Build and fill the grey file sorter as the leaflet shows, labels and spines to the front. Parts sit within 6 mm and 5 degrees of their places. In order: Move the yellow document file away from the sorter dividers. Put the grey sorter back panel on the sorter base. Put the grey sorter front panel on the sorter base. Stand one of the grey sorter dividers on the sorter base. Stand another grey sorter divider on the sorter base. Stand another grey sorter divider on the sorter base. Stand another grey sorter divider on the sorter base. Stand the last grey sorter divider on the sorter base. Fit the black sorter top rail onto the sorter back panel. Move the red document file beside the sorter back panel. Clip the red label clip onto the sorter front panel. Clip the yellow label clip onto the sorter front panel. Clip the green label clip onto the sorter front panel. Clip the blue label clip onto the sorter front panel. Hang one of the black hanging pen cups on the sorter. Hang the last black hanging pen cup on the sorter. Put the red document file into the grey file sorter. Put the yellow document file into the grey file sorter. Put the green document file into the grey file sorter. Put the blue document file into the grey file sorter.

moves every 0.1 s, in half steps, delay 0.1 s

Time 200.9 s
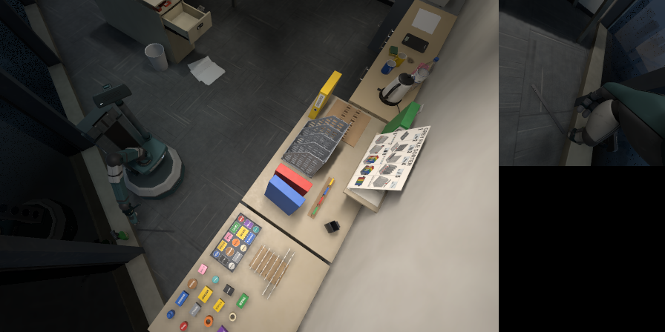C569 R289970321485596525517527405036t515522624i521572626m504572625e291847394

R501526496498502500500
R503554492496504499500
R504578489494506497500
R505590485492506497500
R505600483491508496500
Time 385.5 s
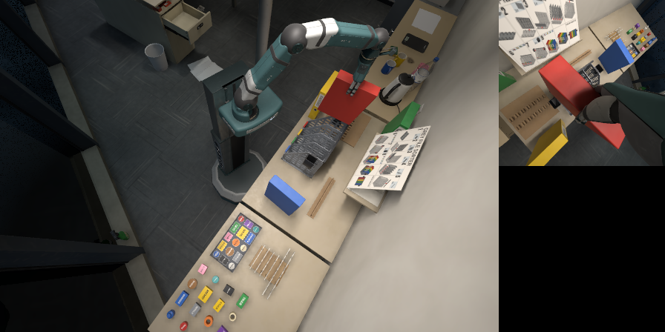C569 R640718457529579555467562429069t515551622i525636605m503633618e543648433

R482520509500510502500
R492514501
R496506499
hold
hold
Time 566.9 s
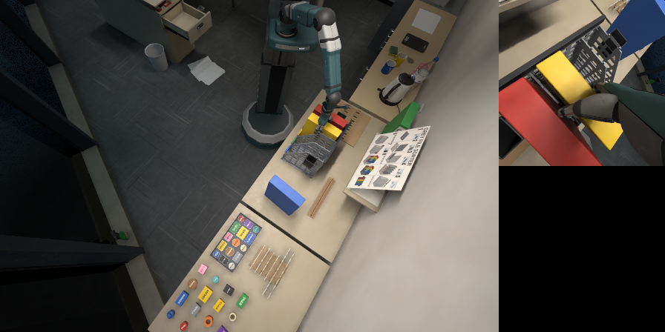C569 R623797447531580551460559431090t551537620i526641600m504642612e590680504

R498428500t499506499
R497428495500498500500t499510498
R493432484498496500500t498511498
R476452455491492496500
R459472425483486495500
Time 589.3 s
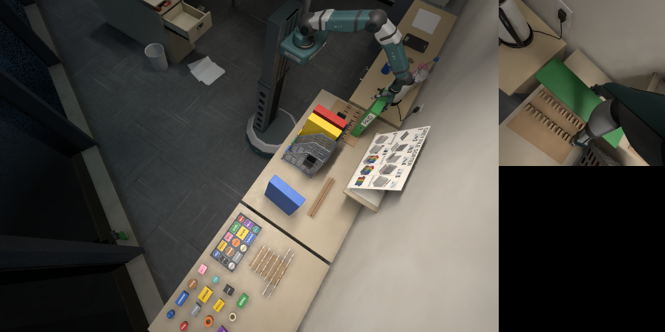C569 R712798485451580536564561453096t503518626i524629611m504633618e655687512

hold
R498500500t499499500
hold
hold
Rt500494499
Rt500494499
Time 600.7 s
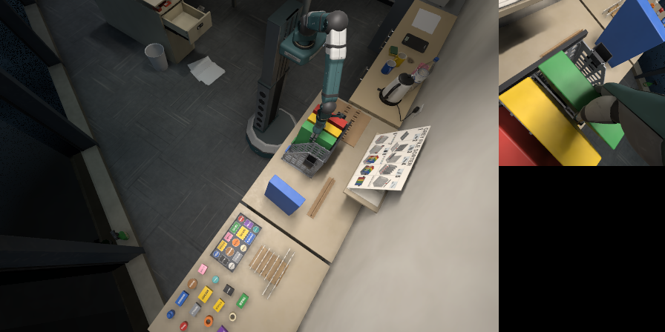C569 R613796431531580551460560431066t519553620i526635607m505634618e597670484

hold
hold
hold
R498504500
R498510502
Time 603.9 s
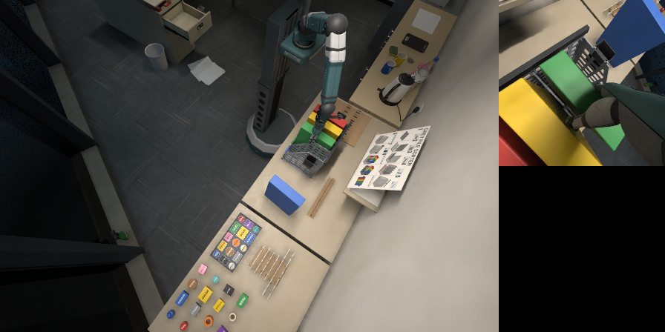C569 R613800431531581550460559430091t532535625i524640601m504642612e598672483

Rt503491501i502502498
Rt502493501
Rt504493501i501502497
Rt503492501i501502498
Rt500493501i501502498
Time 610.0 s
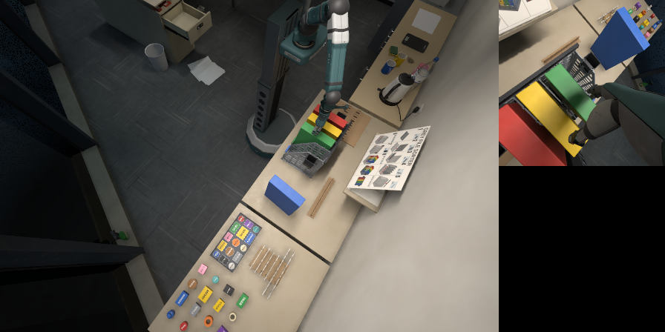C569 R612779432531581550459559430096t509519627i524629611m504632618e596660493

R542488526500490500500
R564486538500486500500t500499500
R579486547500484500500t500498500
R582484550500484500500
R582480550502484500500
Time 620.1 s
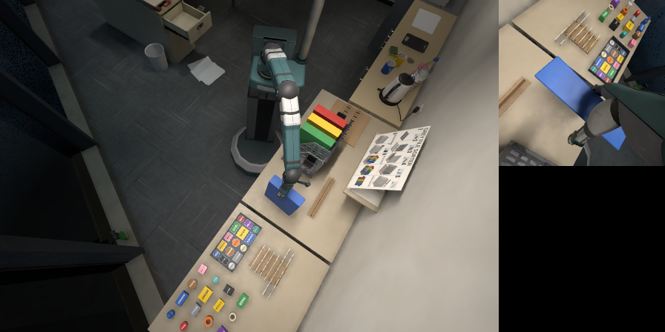C569 R564801341540580545447560440096t509517627i524629611m504633618e545696412

hold
Rt499493499
Rt499492499
Rt500504500
Rt502518500
Rt503521499
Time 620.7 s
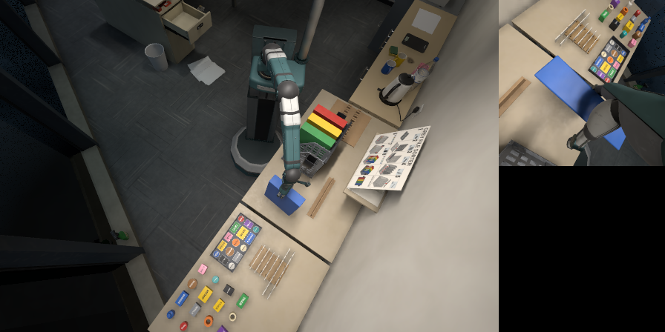C569 R564801341540580545447560440096t508512626i524629611m504633618e545696412

Rt504522497
Rt504521496
Rt504520495
Rt504519494
Rt504517493
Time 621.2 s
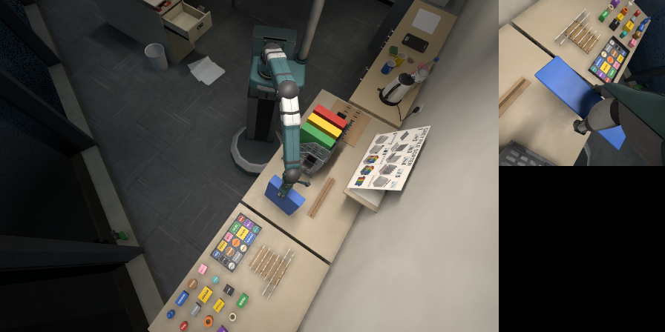C569 R564801341540580545447560440075t513541624i524629611m504633618e545696412

Rt506518491
Rt508518490i501499501
Rt509518489i501496503m500498501
R500500498m500497502
Rt503517490i499496504m499496503
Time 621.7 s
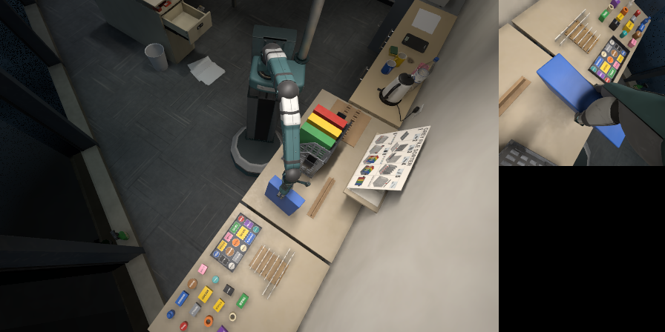C569 R563801342540580545447560440064t519554620i525632609m504635617e545696412

Rt498517490i500498502m499496503
Ri501498502
hold
hold
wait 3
R498490500
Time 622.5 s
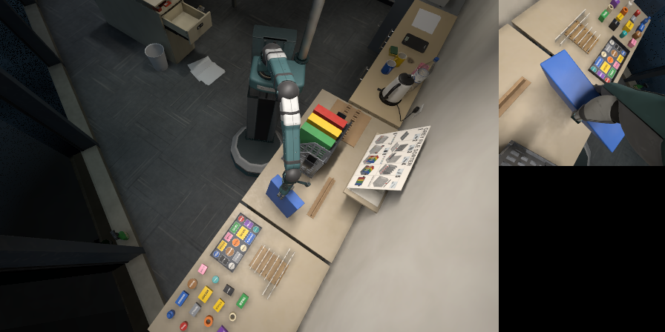C569 R564801341540580545447560440065t526553620i525634608m504632619e545696412

R498482500
R500476500
R500476500m501501499
R500480500m502502498
Rm502503497
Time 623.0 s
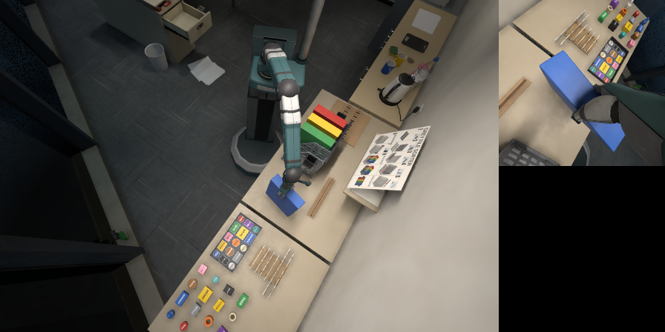C569 R564798341540580546447560440065t525553620i526634608m504633618e545693413

R498496500m502502497
Rm500500499
Rm499499501
R500490502
R501480506
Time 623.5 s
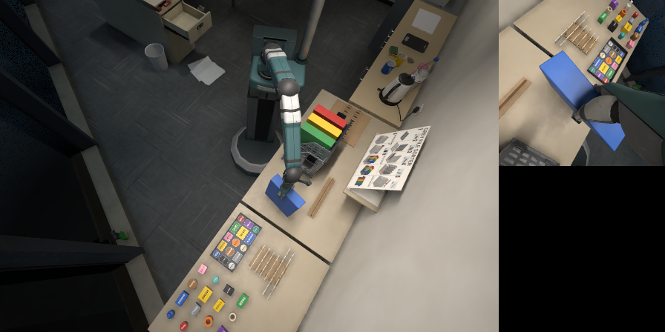C569 R563797341540580546447560440066t524553619i526634607m505635616e545693413

R502468513498502500500
R503460517
R504454523496502499500
R507446530
R509436538498502500500
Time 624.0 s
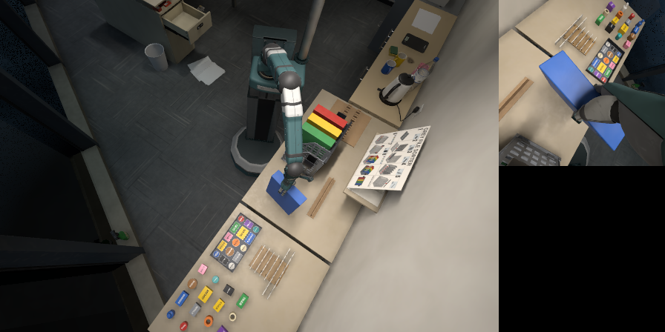C569 R564789345540580544447560440066t524553619i526634607m505634617e545684417

R510430545498504500500
R511422551498504500500
R512416555
R513412559498502500500
R515412560
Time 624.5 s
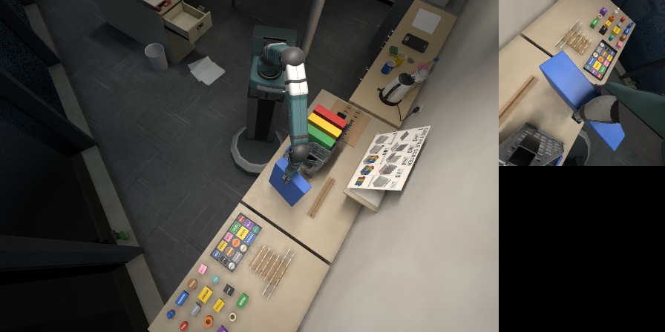C569 R567771357542581542445559441066t524553619i526634607m505634617e546665430

R517414560500502500500
R519416560
R521416563
R521418563500498500500
R523418563500496500500
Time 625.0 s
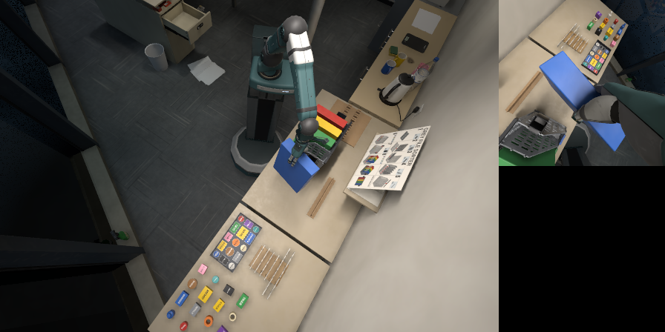C569 R573749373543581540444559441066t524553619i526634607m504634617e545649449

R527420564502496500500
R532424567502494500500
R536430568502492502500
R542438571504488503500
R548446572504484503500
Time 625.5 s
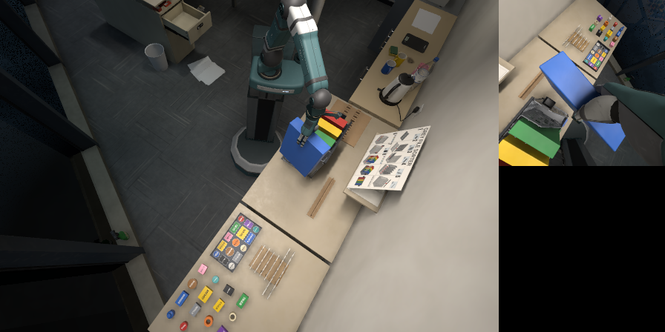C569 R581729391541581542447559439066t524553619i526634607m504634617e543641468

R550462570502482502500
R551478564502482502500
R547490555502484502500
R542500548500486502500
R534506539500488500500
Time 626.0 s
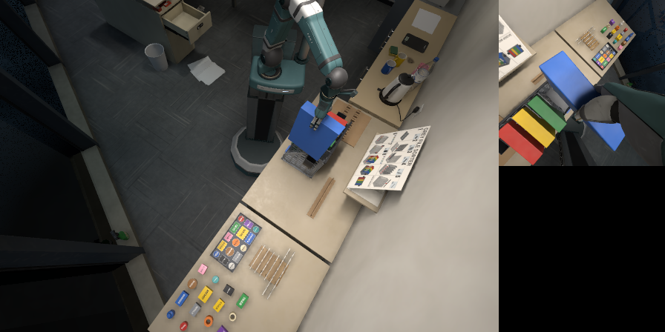C569 R593721409534580550455560434066t524553619i526634607m505634617e543638478

R525508529498490500500
R517508517498494500500
R510506510
R503502505
hold
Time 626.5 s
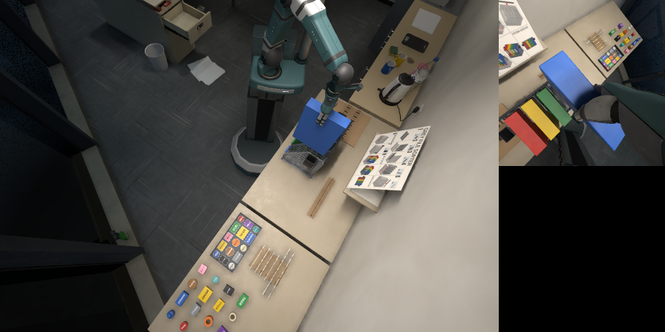C569 R600724416530580552461560430066t524553619i526634607m505634617e543638480

hold
hold
hold
R500500500
R500504502
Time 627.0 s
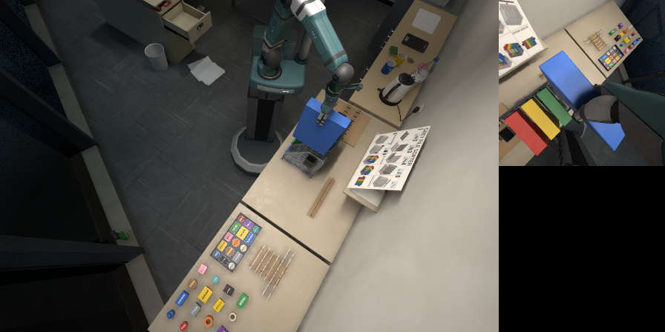C569 R600724416530580552460560430066t524553619i526634607m505634617e543638480

R499506504498498500500
R501510504496500499500
R502520502496500499500
R502534500
R502552498498500500500
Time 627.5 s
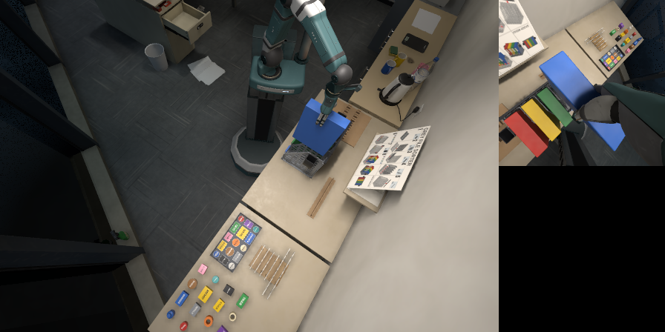C569 R600727417530580551461560430066t524553619i526634607m504634617e543638480

R503566496
R503578496
R503586496
R503590494
R503588494
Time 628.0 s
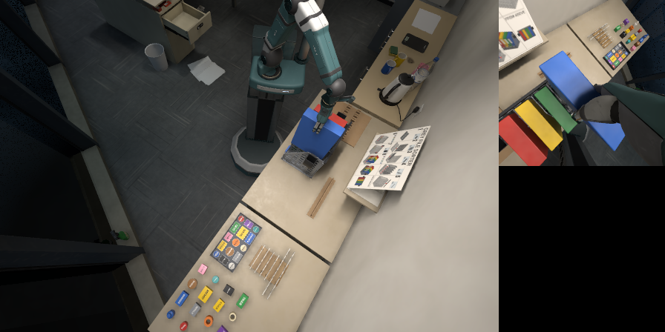C569 R601746416530580551461560430066t524553619i526634607m504634617e549640472

R501584496
R500578498
R498568500
R498564500
R496562499
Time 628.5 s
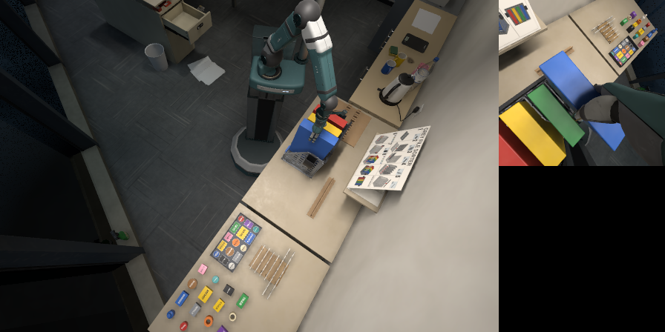C569 R602767415530580552461560430066t524553619i526634607m504634617e558646461

R498562500
R498558500
R496554501
R494546501
R493540503
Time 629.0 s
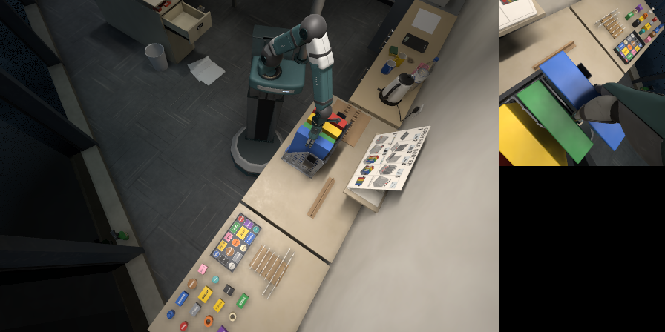C569 R602785415530580551461560430066t524553619i526634607m504634617e564653451

R495532503
R496524501
R498518500
R498512500
R498510500
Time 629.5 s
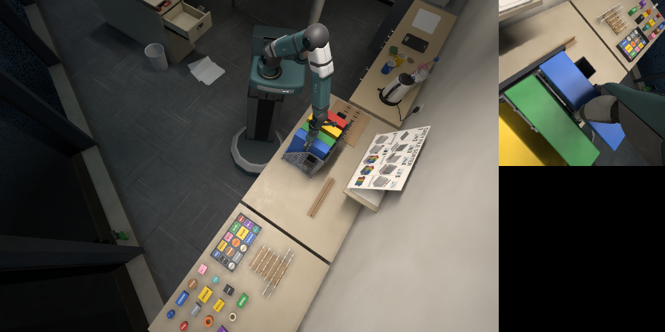C569 R601794416530580551461560430066t524553619i526634607m504634617e568658447

R498506500
R498504500
R500502500
hold
R498498500
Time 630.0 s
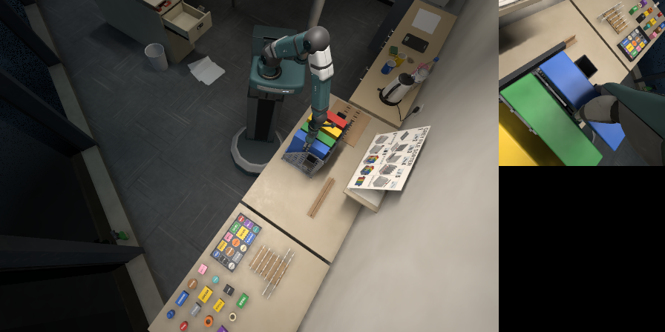C569 R601797416531580551461560430066t524553619i526634607m504634617e569660445

hold
hold
R498504498
R499510496
R499514496
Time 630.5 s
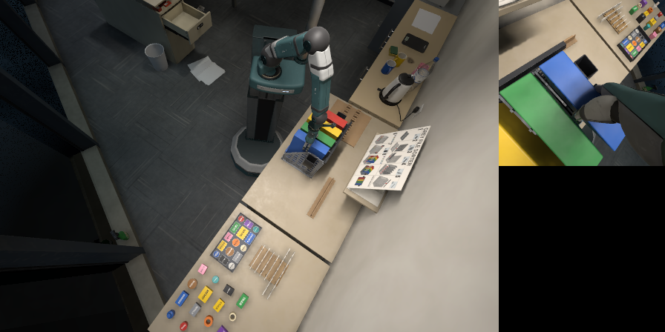C569 R601797416531580551461560430066t524553619i526634607m504634617e569660445

R499512496
R498508498498500500500
hold
hold
hold
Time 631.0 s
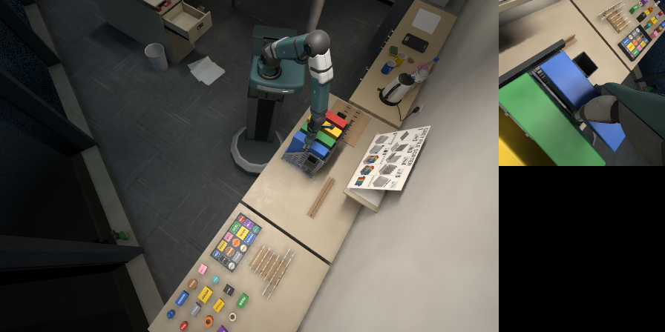C569 R601800415531581550461559429066t524553619i525634607m504634617e569662443

Rt505488505i501502498m500506497
Rt508493503i501504496m500506496
Rt508493503m500506496
Rt506493502i502504496m500504497
R502504500502500500500t502498501i503504497
Rt500498500i504504496
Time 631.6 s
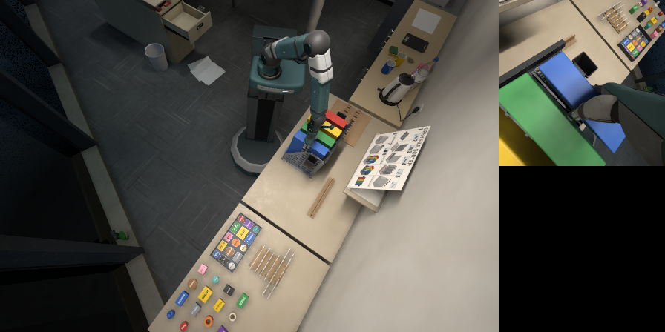C569 R601800415531581550461559429078t532545623i524635607m504641612e569662443

Rt500498500i505503496
Rt501498500
Rt500498500i504502498
Rt499498500i503500501
Ri501496504
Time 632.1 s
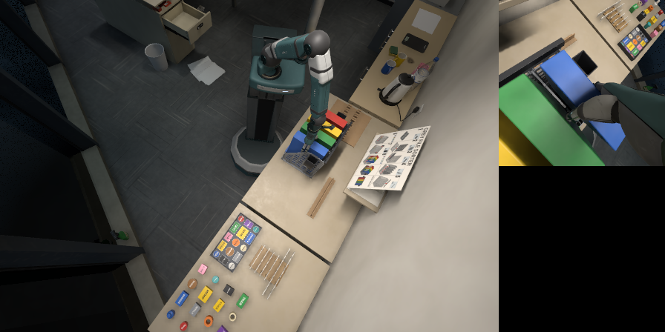C569 R601800415531580551461559430082t533542623i526637604m504642612e570662443

Ri500496504
Ri499496503
Rt500500499i499499501
R499492504t500501499i500501499
R495476507500500500500t500503498i501502498
